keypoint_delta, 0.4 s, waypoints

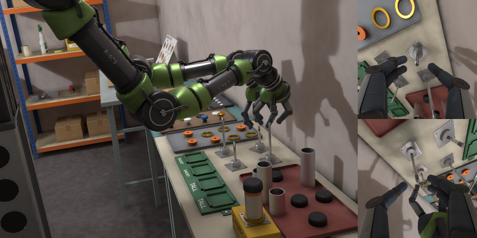R 250 451 1203, -6 90 43, -98 -13 14, 41, tips 0 -29 145, 12 28 146, -12 28 146. L 232 501 1300, -3 100 1, 96 3 -29, 42, tips 0 31 145, 12 -29 147, -12 -29 147. Base. Camera 1439, -3 33 94, 99 10 0

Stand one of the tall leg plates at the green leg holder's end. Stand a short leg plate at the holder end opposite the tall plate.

R499625499505501500496500501t500500500i500501500m500501500 L500576500504500499495500502t500500500i500500500m500500500 B500500500
